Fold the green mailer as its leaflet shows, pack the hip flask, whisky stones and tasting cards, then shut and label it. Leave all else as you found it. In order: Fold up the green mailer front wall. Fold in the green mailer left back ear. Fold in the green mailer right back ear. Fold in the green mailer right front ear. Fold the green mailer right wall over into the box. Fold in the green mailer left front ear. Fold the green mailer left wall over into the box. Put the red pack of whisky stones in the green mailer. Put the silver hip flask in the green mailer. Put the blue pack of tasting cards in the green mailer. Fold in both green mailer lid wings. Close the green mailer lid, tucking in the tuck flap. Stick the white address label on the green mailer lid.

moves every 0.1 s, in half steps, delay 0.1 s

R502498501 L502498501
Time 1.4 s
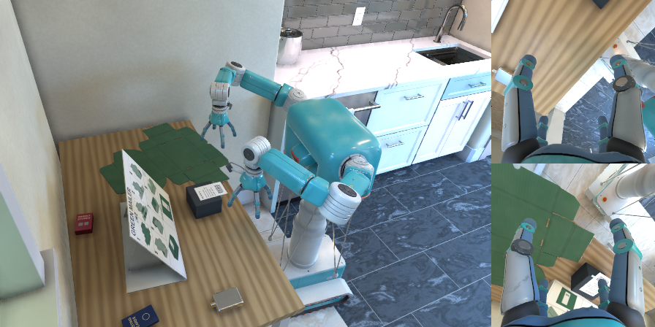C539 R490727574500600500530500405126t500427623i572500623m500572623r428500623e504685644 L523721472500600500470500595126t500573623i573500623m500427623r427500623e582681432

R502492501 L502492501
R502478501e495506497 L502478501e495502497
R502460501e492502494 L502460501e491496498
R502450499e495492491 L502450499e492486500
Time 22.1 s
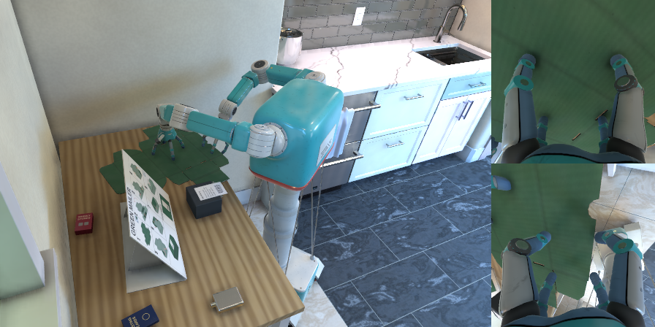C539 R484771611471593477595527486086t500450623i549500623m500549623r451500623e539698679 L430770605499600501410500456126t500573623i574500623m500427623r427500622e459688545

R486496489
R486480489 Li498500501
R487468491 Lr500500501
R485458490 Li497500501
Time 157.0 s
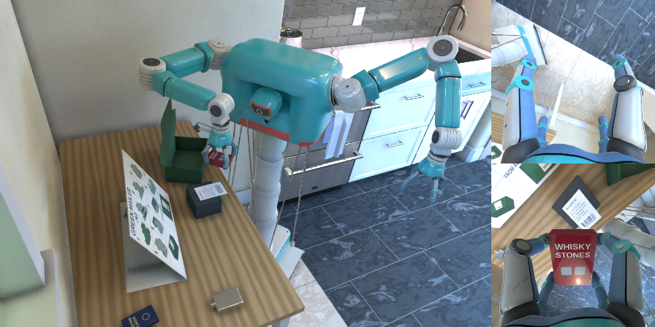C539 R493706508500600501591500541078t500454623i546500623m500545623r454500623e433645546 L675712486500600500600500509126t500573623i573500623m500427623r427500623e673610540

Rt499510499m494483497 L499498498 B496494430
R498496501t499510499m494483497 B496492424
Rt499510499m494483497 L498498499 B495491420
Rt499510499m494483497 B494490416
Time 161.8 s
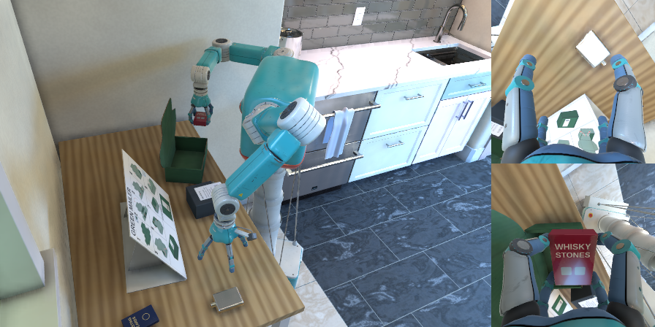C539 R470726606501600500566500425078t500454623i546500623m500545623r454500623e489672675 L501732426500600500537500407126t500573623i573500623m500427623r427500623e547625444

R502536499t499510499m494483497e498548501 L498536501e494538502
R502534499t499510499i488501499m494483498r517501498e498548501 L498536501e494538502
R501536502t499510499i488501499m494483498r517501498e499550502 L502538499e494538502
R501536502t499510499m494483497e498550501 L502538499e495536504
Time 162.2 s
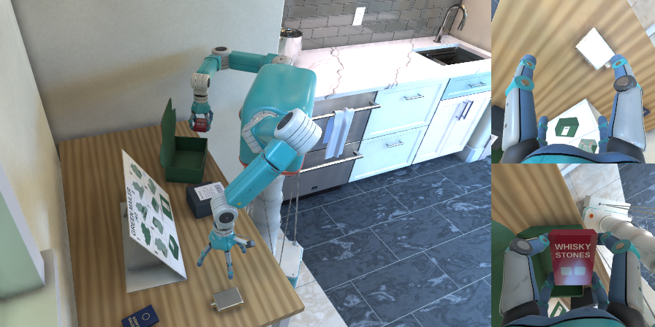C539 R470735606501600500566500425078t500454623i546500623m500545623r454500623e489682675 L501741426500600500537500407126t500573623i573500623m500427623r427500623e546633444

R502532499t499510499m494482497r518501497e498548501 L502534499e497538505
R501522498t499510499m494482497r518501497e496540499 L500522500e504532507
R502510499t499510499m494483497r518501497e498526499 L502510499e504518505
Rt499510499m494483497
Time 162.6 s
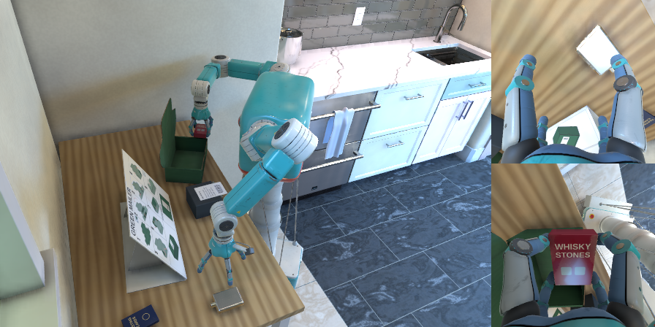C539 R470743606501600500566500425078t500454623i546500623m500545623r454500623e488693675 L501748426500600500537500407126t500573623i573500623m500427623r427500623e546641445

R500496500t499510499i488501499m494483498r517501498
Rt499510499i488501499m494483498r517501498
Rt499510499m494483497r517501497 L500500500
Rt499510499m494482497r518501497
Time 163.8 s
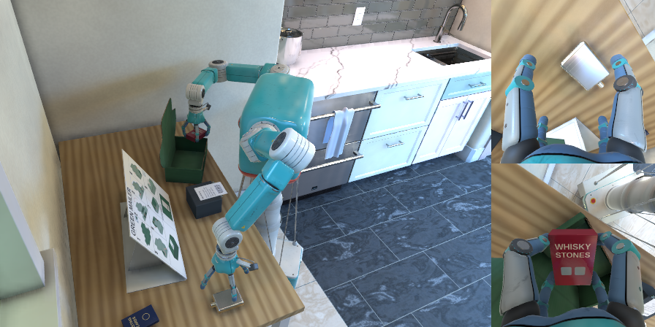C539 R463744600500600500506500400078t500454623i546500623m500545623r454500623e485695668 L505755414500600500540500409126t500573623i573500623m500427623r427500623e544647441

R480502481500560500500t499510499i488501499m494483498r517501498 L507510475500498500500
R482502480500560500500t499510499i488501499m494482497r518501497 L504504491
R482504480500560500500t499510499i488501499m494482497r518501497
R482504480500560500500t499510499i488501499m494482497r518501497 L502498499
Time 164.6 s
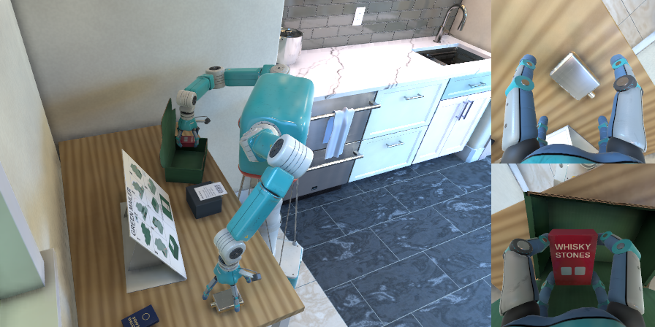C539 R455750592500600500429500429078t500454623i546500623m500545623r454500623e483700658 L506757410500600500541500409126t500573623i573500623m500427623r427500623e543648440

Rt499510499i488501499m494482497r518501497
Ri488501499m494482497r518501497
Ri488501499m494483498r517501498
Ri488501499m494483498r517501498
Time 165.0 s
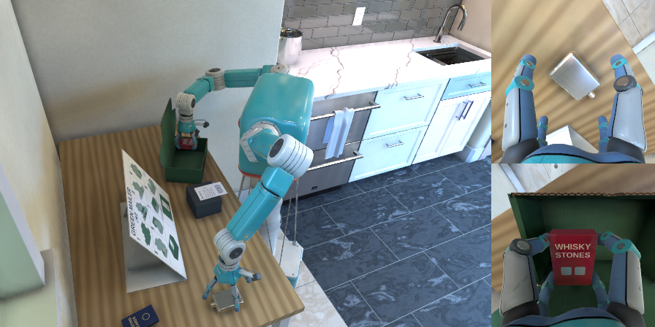C539 R455751592500600500427500432078t500454623i546500623m500545623r454500623e483700658 L506757410500600500541500409126t500573623i573500623m500427623r427500623e543648440

Ri488501499m494483497r517501497
Ri488501499m494482497r518501497 L501498498
Ri488501499m494482497r518501497
Ri488501499m494483498r517501498 L500498500
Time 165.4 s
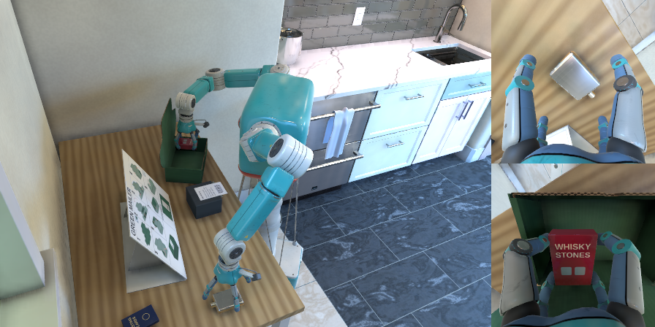C539 R455751592500600500427500431078t500454623i546500623m500545623r454500623e483700658 L506757410500600500541500409126t500573623i573500623m500427623r427500623e543649439

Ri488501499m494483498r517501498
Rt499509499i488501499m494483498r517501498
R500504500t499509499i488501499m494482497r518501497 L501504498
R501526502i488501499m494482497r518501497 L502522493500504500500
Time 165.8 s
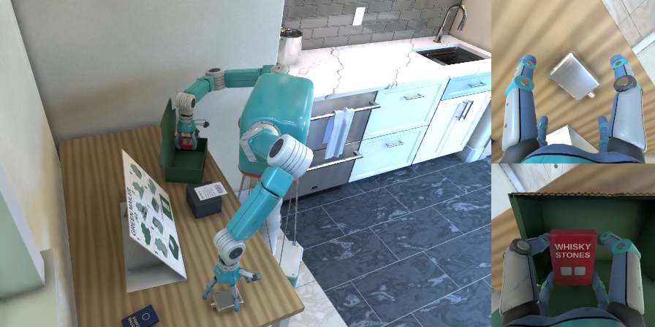C539 R455751592500600500427500431078t500454623i546500623m500545623r454500623e484701658 L506757410500600500541500409126t500573623i573500623m500427623r427500623e543649439

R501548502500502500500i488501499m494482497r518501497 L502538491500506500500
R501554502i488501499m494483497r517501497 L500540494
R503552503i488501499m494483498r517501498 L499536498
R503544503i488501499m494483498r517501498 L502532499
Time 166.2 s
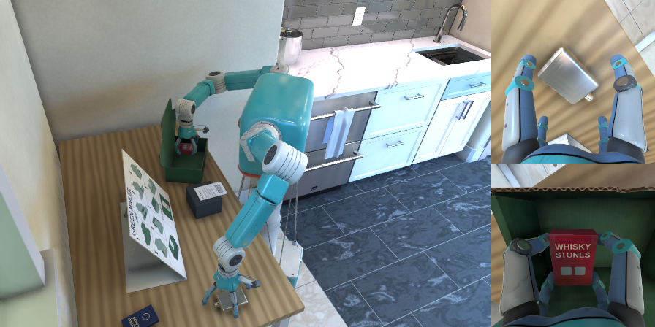C539 R455760592500600500427500432078t500454623i546500623m500545623r454500623e485705658 L506764408500600500539500408126t500573623i573500623m500427623r427500623e539652437

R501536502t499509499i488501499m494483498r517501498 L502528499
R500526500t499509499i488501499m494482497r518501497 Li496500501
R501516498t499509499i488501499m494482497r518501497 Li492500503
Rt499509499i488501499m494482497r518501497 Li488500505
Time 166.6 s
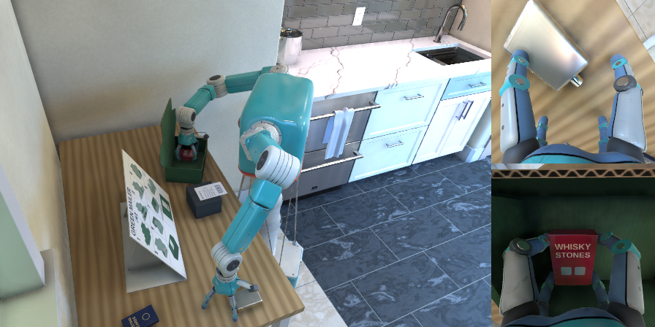C539 R455769593500600500427500432078t500454623i546500623m500545623r454500623e486710658 L506768408503600501539500408126t500573623i582500619m500427623r427500623e535655435

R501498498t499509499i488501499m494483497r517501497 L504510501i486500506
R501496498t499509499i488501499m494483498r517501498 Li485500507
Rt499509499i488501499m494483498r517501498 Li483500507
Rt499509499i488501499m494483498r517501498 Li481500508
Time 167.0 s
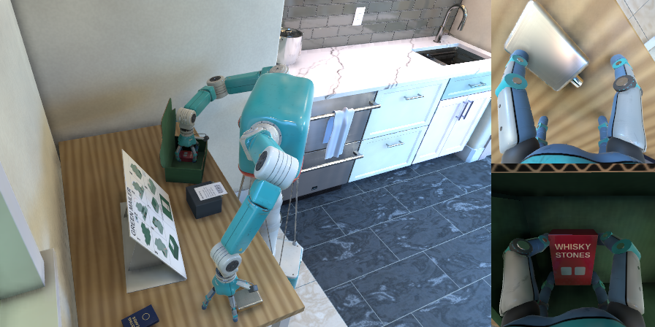C539 R455770593500600500427500432078t500454623i546500623m500545623r454500623e486711658 L506768408504600501539500408126t500573623i581500619m500427623r427500623e534655435

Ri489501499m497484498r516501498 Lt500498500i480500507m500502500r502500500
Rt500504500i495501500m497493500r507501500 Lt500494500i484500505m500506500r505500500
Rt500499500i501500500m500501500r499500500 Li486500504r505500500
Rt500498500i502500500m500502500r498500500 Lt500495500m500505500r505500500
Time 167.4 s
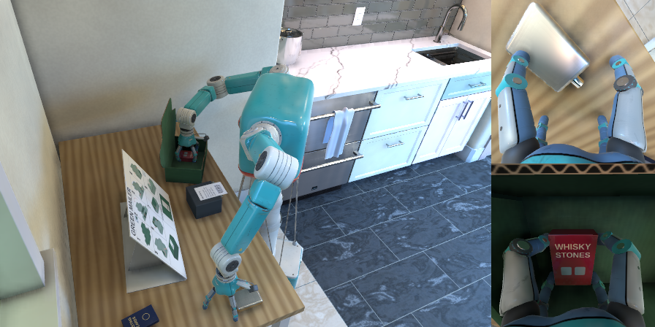C539 R455770593500600500427500432079t500454623i546500623m500546623r454500623e486711658 L506768409504600501539500408126t500571623i580500619m500430623r430500623e534655435

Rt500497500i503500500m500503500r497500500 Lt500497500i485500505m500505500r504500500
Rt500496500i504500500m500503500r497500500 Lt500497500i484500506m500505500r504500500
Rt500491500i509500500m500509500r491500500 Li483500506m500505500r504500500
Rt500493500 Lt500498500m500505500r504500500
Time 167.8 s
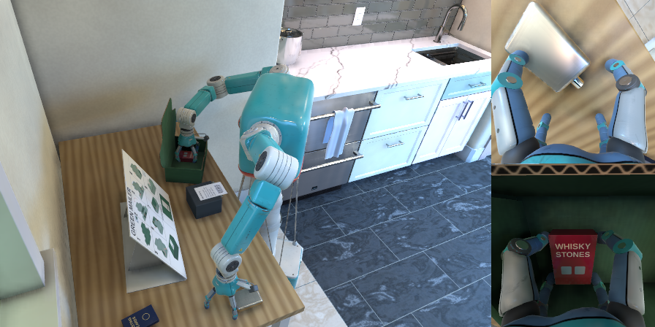C539 R455769593500600500427500432087t500449623i550500623m500550623r450500623e486710658 L506769409504600501539500408114t500565623i580500617m500437623r436500623e534655435

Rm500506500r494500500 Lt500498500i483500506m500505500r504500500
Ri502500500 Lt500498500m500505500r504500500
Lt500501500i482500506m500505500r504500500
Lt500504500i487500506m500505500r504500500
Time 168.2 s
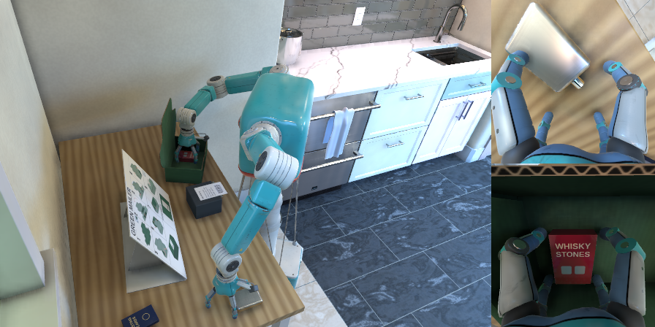C539 R455769593500600500427500432100t500443623i557500623m500557623r443500624e486710658 L506769409504600501539500408105t500562623i580500617m500443623r441500623e534655435

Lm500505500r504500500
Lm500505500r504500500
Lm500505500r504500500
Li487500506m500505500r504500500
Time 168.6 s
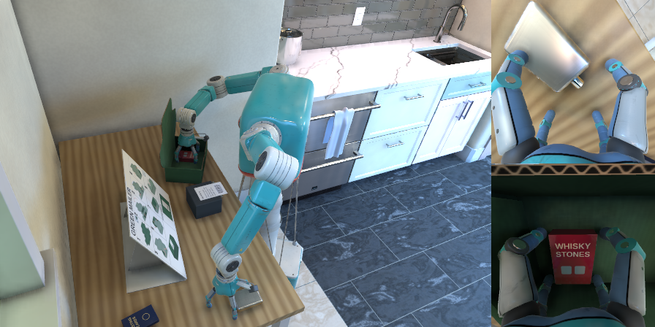C539 R455769593500600500427500432100t500443623i557500623m500557623r443500624e486710658 L506769409504600501539500408104t500566623i581500617m500448623r445500623e534655435

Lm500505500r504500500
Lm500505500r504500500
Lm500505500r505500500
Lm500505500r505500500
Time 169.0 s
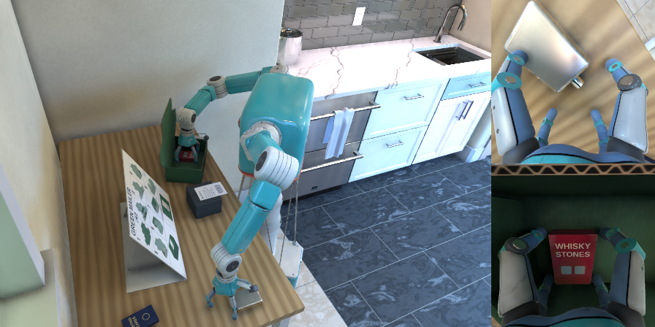C539 R455769593500600500427500432100t500443623i557500623m500557623r443500624e486710658 L506769408504600501539500408099t500566623i581500617m500454623r449500623e534655435

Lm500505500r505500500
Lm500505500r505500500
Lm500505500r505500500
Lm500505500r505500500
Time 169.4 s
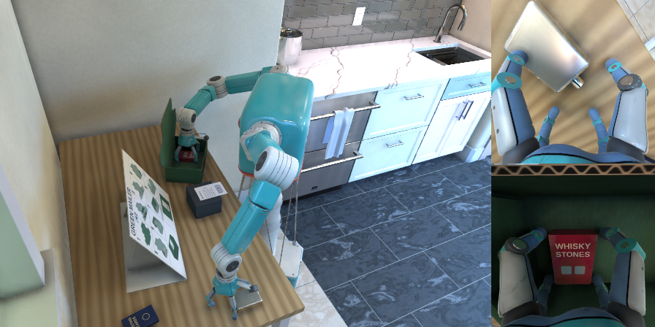C539 R455769593500600500427500432100t500443623i557500623m500557623r443500624e486710658 L506769408504600501539500408093t500566623i581500617m500460623r455500623e534655435

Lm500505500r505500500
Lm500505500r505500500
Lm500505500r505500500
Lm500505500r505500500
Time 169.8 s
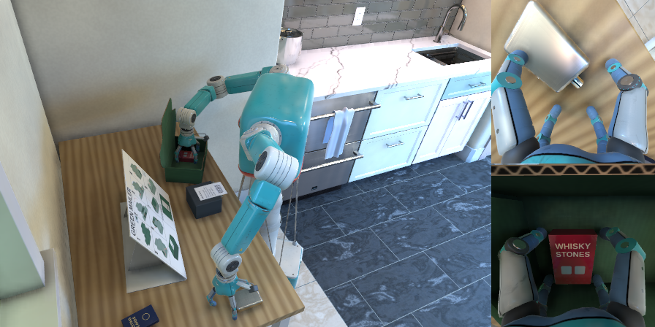C539 R455769593500600500427500432100t500443623i557500623m500557623r443500624e486710658 L506769408504600501539500408088t500566623i581500617m500464623r460500623e534655435

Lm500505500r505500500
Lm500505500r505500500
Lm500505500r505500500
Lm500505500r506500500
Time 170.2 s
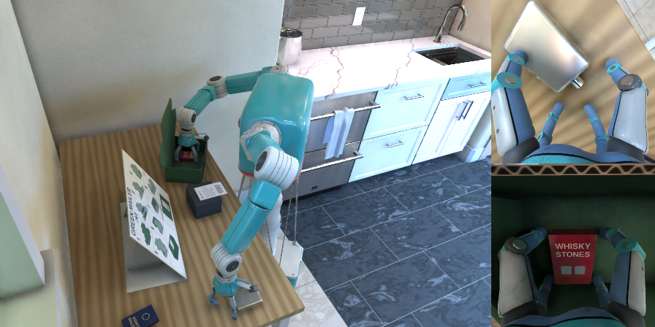C539 R455769593500600500427500432100t500443623i557500623m500557623r443500624e486710658 L506769408504600501539500408083t500566623i581500617m500470623r466500623e534655435

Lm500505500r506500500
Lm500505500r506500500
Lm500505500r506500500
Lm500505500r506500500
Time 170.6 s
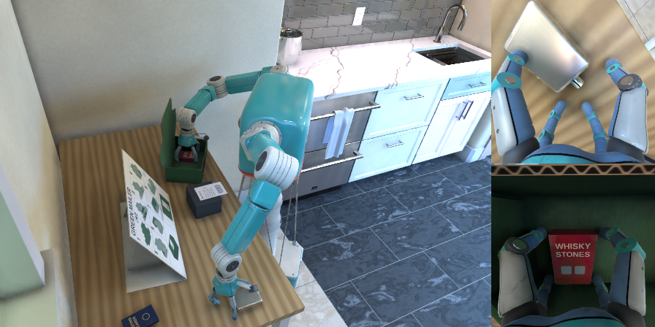C539 R455769593500600500427500432100t500443623i557500623m500557623r443500624e486710658 L506769408504600501539500408077t500566623i581500617m500476623r473500623e534655435

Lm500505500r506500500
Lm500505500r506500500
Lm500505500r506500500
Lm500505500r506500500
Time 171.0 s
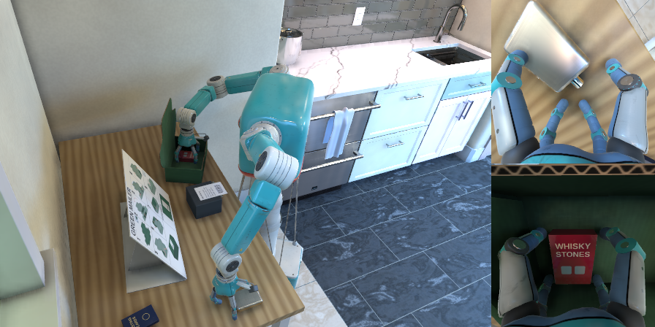C539 R455769593500600500427500432100t500443623i557500623m500557623r443500624e486710658 L506769408504600501539500408071t500566623i581500617m500482623r480500624e534655435

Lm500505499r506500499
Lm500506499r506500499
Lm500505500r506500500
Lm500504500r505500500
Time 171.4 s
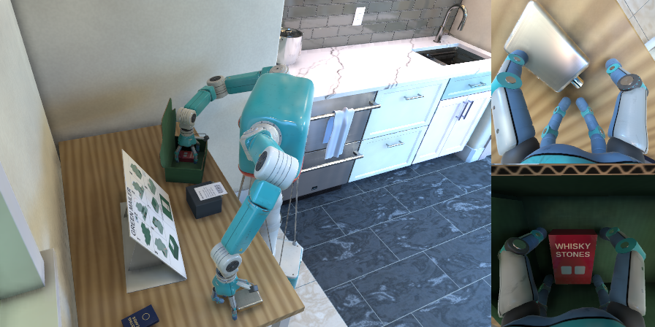C539 R455769593500600500427500432100t500443623i557500623m500557623r443500624e486710658 L506769408504600501539500408065t500566623i581500617m500488623r486500623e534655435

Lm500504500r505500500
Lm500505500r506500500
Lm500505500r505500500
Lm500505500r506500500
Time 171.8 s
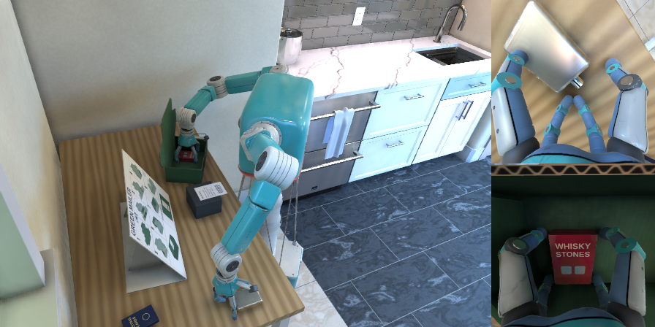C539 R455769593500600500427500432100t500443623i557500623m500557623r443500624e486710658 L506769408504600501539500408062t500566623i581500617m500491623r491500624e534655435

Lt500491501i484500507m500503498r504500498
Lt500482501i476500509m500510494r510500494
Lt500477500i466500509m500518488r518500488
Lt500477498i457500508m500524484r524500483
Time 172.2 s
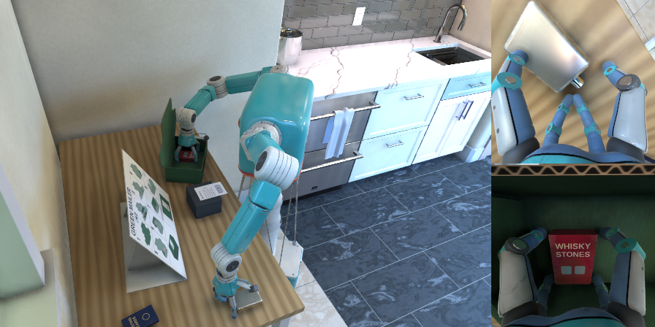C539 R455769593500600500427500432100t500443623i557500623m500557623r443500624e486710658 L506769409504600501539500408051t500558624i580500617m500493623r493500624e534655435

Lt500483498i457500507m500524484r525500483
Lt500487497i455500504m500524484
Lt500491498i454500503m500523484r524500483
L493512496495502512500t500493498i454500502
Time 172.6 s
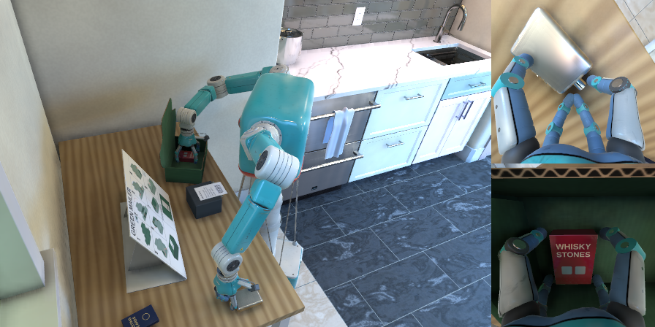C539 R455769593500600500427500432100t500443623i557500623m500557623r443500624e486710658 L508768409505600502539500408023t500532621i573500620m500496623r494500624e534655435

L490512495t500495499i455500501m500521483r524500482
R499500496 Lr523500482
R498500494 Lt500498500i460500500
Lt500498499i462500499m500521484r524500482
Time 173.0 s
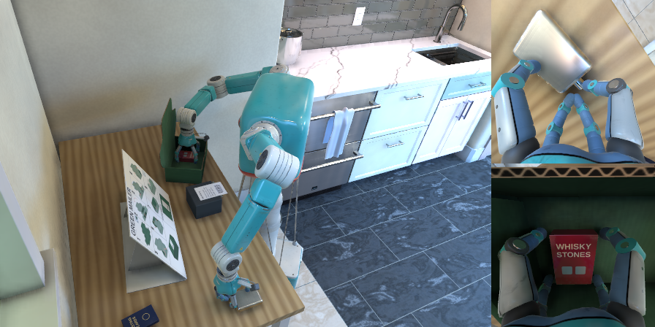C539 R455770593500600500427500432100t500443623i557500623m500557623r443500624e486711658 L507768409506600502539499408016t500527620i563500620m500497622r494500624e534655435

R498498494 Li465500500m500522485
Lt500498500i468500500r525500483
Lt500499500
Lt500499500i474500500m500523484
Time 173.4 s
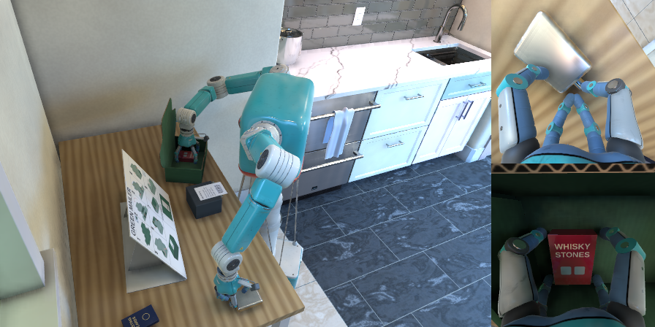C539 R455770593500600500427500432100t500443623i557500623m500557623r443500624e486711657 L508767409505600502539499408014t500524620i549500620m500497622r494500624e535655435

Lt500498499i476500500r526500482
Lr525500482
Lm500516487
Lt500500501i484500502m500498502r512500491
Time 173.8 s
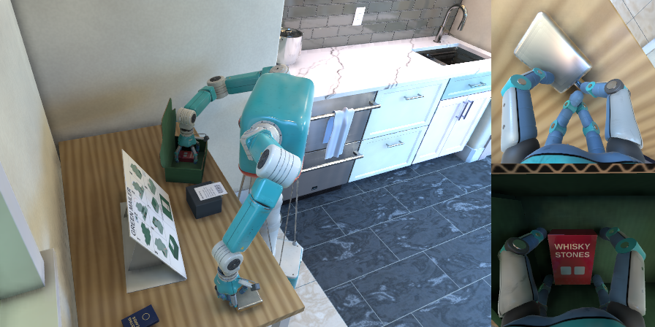C539 R455770593500600500427500432100t500443623i557500623m500557623r443500624e486711657 L508767409505600501539499408000t500524619i542500618m500517609r504500618e535654435

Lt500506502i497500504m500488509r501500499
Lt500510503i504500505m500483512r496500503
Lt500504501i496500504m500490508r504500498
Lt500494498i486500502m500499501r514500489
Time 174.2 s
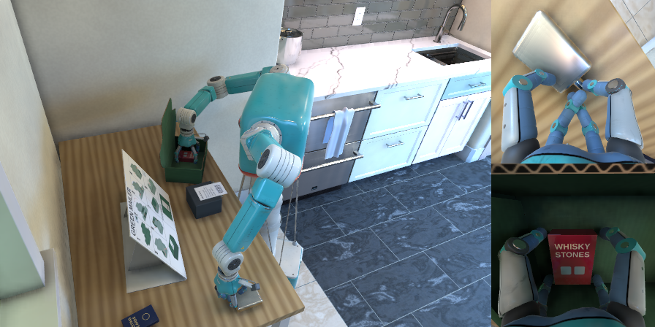C539 R455770593500600500427500432100t500443623i557500623m500557623r443500624e486711657 L507767409504600501539499408002t500529621i541500618m500514611r501500620e535654435

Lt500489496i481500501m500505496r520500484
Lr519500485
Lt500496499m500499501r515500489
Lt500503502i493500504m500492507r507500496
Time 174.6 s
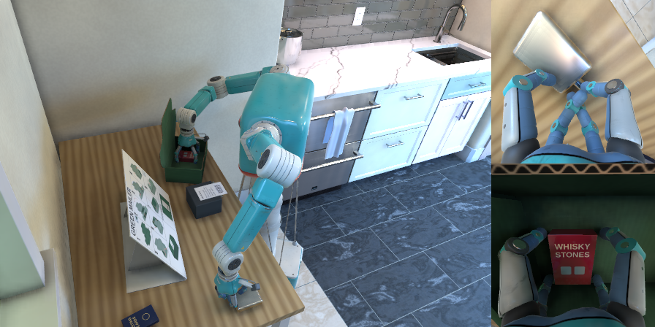C539 R455770593500600500427500432100t500443623i557500623m500557623r443500624e486711657 L508767409504600501539499408000t500524619i539500618m500517609r504500618e535654435

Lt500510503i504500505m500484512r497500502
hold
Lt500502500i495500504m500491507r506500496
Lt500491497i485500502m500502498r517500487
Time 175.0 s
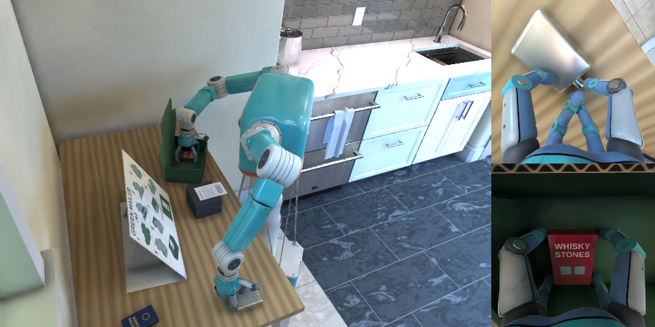C539 R455770593500600500427500432100t500443623i557500623m500557623r443500624e486711657 L507767408504600501539499408008t500532622i543500618m500510614r498500622e535654435

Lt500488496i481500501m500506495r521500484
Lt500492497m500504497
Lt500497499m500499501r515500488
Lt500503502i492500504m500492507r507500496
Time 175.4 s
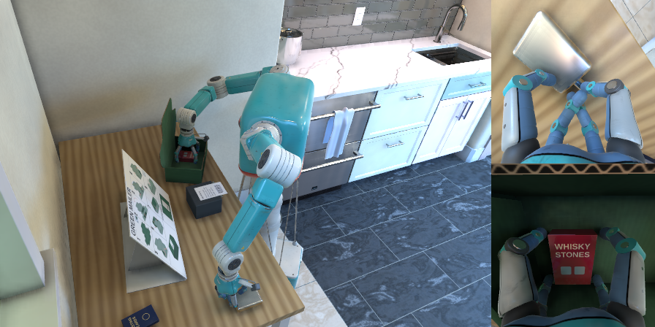C539 R455770593500600500427500432100t500443623i557500623m500557623r443500624e486711657 L508767409504600501539499408000t500524619i539500618m500516609r504500618e535654435

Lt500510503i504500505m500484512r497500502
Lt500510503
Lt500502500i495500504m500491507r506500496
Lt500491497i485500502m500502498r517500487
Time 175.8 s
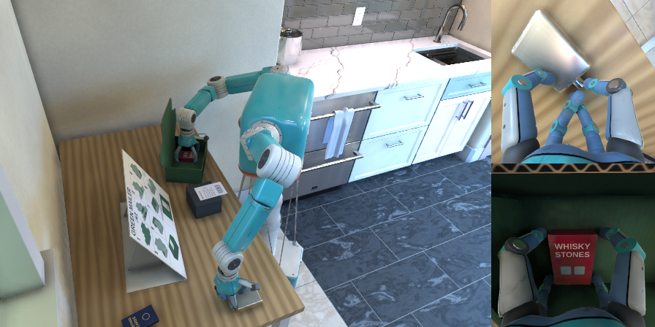C539 R455770593500600500427500432100t500443623i557500623m500557623r443500624e486711657 L507767408504600501539499408009t500532622i543500618m500510614r498500622e535654435

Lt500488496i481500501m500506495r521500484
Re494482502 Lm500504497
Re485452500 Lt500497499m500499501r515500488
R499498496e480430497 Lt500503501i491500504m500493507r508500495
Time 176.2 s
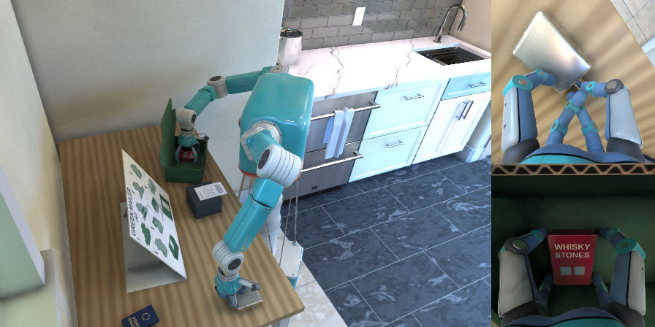C539 R455770593500600500427500432100t500443623i557500623m500557623r443500624e485706657 L508767409504600501539499408000t500523620i539500618m500516609r504500618e535654435

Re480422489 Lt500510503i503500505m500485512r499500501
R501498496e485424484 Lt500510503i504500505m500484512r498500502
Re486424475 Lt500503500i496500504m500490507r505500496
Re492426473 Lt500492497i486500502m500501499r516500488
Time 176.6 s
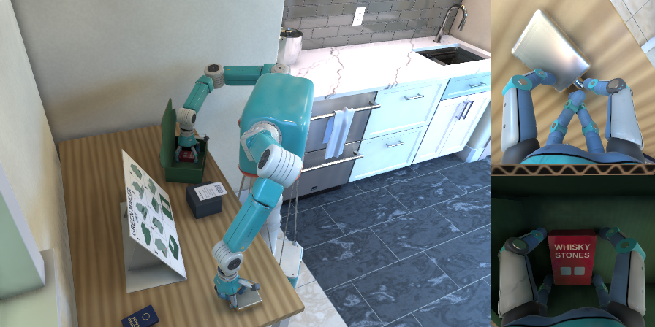C539 R455770593500600500427500432100t500443623i557500623m500557623r443500624e482693655 L507767409504600501539499408006t500531622i542500618m500512613r499500622e535654435

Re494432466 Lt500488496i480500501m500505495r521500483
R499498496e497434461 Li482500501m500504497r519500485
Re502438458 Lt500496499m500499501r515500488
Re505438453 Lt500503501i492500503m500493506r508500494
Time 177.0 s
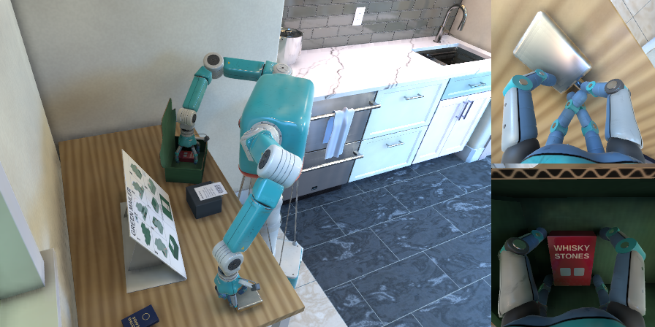C539 R455770593500600500427500432100t500443623i557500623m500557623r443500624e481678648 L508767409504600501539499408000t500524619i539500618m500516609r504500618e536655435

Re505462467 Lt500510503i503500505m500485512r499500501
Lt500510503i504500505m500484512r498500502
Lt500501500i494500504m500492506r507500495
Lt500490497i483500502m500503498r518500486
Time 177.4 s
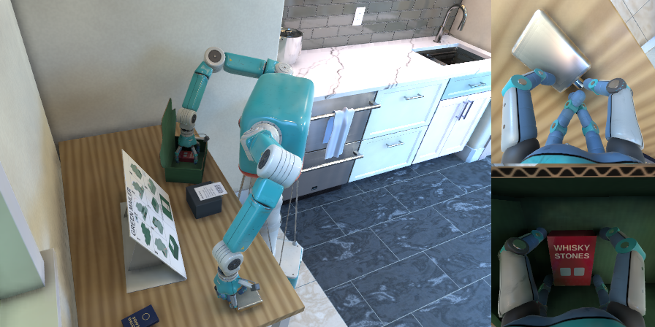C539 R455770593500600499427499432100t500443623i557500623m500557623r443500624e481670641 L507767409504600501539499408008t500532622i542500618m500511614r498500622e536655435

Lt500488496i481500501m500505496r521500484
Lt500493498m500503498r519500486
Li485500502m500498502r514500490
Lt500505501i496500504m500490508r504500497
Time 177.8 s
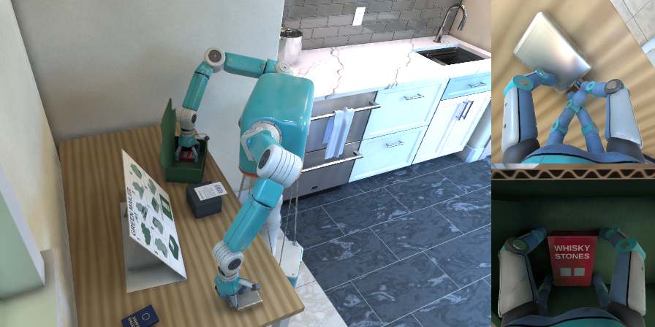C539 R455770593500600499427499432100t500443623i557500623m500557623r443500624e481670642 L508767409504600501539499408000t500524620i539500618m500516609r504500618e536655435

R499478496 L489506497t500508503i499500505m500484512r498500501
R499444496 L489484497t500522506i511500507m500456520r470500510
R499416496 L498470499t500536504i522500505m500431517r445500508
R502410501e516440512 L511464501t500536500i526500501m500423508r438500500
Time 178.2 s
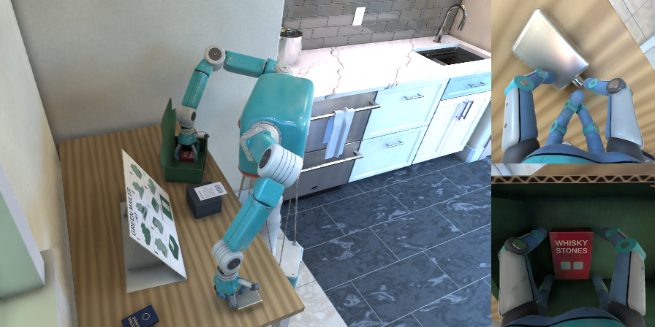C539 R455762592500600500427500432100t500443623i557500623m500557623r443500624e483664644 L506765408502600501539500408028t500539625i546500624m500497622r487500626e539653437

R508420506502488499500e514452513 L520470503t500524497r451500494
R515442510502466499500e511468524 L521488502t500512497i510500498m500470493r472500493e513488509
R519466515500450500500e509482531 L519498501e502490506
R522480519498442501500e507490531 L519498501m500495498e499492504
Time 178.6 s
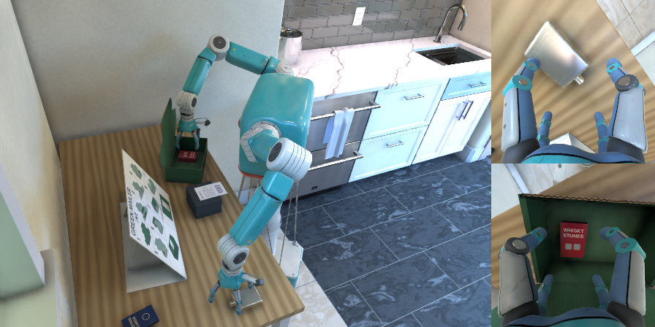C539 R456748593500600501435500424100t500443623i557500623m500557623r443500624e485656647 L509761409500600500539500408120t500569623i568500624m500435626r434500625e542650439

R524488518499440498500e505496530 L521498500m500499499r499500500e499494504
R526490517500438500500e504498528 L521500502t500499500e499494504
R524490518500438500500e506498527 L521500502e499494502
R524490518500440500500e506498527 L520500503e501496502
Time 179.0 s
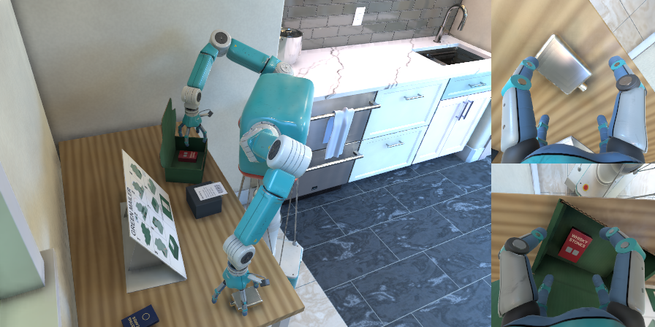C539 R462745598500600500480500402100t500443623i557500623m500557623r443500624e487654655 L514761409500600500539500408126t500570623i569500623m500431623r430500623e542648440

R524490518500440500500e506500527 L521500500e502496501
R525490520500438500500e508500529 L521500500e505498503
R523490521500440500500e508500527 L521500500
R524490518500440500500e507500525 L520500503
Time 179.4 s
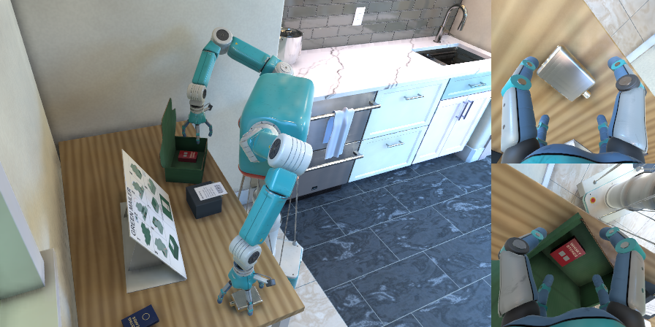C539 R467743602500600500525500403100t500443623i557500623m500557623r443500624e489654662 L518761409500600500539500408126t500570623i569500623m500430623r431500623e543647440

R524488518500440500500e509498524 L515498502
R524490518500440500500e509500524
R518492513500452500500
hold
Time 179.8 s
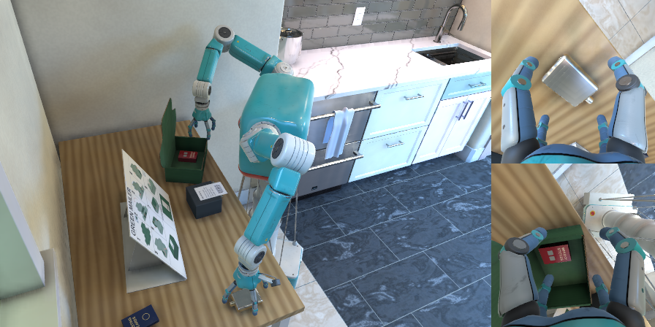C539 R471741605500600500560500420100t500443623i557500623m500557623r443500624e490653666 L521762409500600500539500408126t500570623i569500623m500430623r431500623e545647441

R502498501
hold
R502498501500500500500
hold
